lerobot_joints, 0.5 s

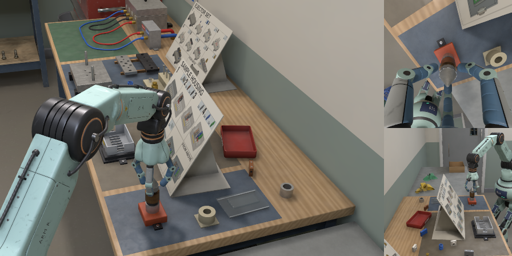R joints -11 30 74 -2 67 102, 552 112 962, -1 1 -100, -1 -100 -1, 45, tips 0 -30 146, 26 15 146, -27 15 146. Torso joints 215. Base. Camera -271 -553 1784, 71 47 -52, 57 -82 3
{"j1.pos": -11.2, "j2.pos": 30.3, "j3.pos": 73.8, "j4.pos": -1.6, "j5.pos": 66.6, "j6.pos": 102.1, "grip.pos": 32, "thumb_x.pos": 0.0, "thumb_y.pos": -30.5, "thumb_z.pos": 146.4, "index_x.pos": 26.3, "index_y.pos": 15.1, "index_z.pos": 146.5, "middle_x.pos": -26.6, "middle_y.pos": 15.3, "middle_z.pos": 146.4, "t1.pos": 215.2, "forward.pos": 0.0, "left.pos": 0.0, "turn_left.pos": 0.0}

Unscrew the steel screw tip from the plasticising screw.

{"j1.pos": -11.3, "j2.pos": 29.9, "j3.pos": 74.5, "j4.pos": -1.9, "j5.pos": 65.8, "j6.pos": 152.0, "grip.pos": 32, "thumb_x.pos": 0.0, "thumb_y.pos": -31.1, "thumb_z.pos": 146.2, "index_x.pos": 27.0, "index_y.pos": 15.4, "index_z.pos": 146.3, "middle_x.pos": -26.5, "middle_y.pos": 15.2, "middle_z.pos": 146.1, "t1.pos": 215.2, "forward.pos": 0.0, "left.pos": 0.0, "turn_left.pos": 0.0}
